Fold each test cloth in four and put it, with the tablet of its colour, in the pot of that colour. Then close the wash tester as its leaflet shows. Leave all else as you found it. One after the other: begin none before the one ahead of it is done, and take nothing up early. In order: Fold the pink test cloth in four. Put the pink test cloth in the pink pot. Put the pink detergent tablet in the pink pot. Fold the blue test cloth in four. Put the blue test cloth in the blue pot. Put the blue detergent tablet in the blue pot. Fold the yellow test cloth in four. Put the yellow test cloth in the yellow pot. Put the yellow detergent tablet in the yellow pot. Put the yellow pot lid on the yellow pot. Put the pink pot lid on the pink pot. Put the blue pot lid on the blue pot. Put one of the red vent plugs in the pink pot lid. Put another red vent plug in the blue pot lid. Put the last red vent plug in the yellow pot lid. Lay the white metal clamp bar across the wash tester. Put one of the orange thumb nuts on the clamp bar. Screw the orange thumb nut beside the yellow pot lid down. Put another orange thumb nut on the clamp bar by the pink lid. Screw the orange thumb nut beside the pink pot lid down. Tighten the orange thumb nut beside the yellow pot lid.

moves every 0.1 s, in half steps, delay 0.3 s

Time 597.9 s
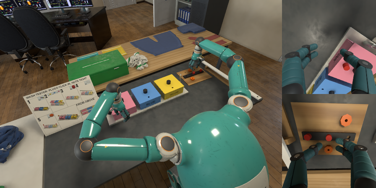C546 R607690507500600500410500457034t500474645i512525647m488525646e646640443 L459679381500600500423500564058t500538646i512463647m488462647e440632310

R500530500t500505499i500496499m500496499
R500520498t500499501i500501501m500500501
Rt500499500
hold
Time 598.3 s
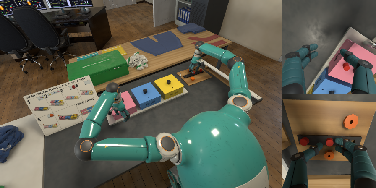C546 R608698506500600500410500457032t500475645i512524646m488524646e648643443 L459679381500600500423500564058t500538646i512463647m488462647e440632310

hold
hold
R500500502i500499500m500499500
R500500504t500505499i500495499m500495499
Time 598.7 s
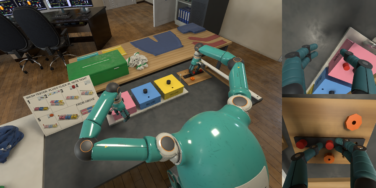C546 R608700506500600500410500457032t500475645i512524647m488524647e648644443 L459679381500600500423500564058t500538646i512463647m488462647e440632310

Rt500503500i500496500m500496500
Rt500504500i500494500m500495500
Rt500504500i500495500m500496500
Rt500504500i500494500m500495500
Rt500504500i500494500m500495500
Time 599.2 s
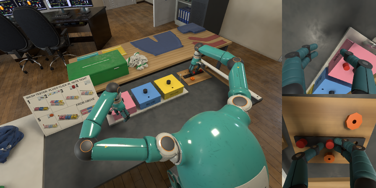C546 R608700507500600500410500457025t500478645i512520647m488520647e648644444 L459679381500600500423500564058t500538646i512463647m488462647e440632310

Rt500504500i500495500m500495500
Rt500499500i500499499m500495500
Ri500500499m500495500
Rt500508497i500492497m500495498
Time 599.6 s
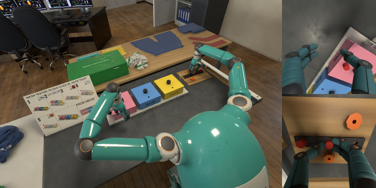C546 R608700507500600500410500457016t500482645i512515647m488514647e648644444 L459679381500600500423500564058t500538646i512463647m488462647e440632310

Rt500519493i500485495m500489495
Rt500520491i500485494m500488494
Rt500518492i500485494
hold
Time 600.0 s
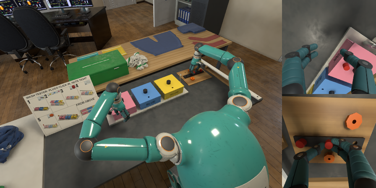C546 R608700507500600500410500457012t500483645i512513646m488512646e648644444 L459679381500600500423500564058t500538646i512463647m488462647e440632310

Ri500484494
hold
hold
R498496500
R498490500
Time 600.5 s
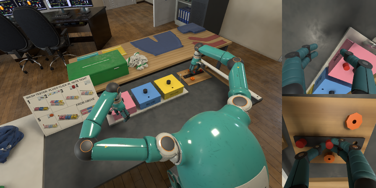C546 R608700507500600500410500457010t500485644i512513647m488510646e648644444 L459679381500600500423500564058t500538646i512463647m488462647e440632310

R500486500
R500482500
R500478500
R500474500
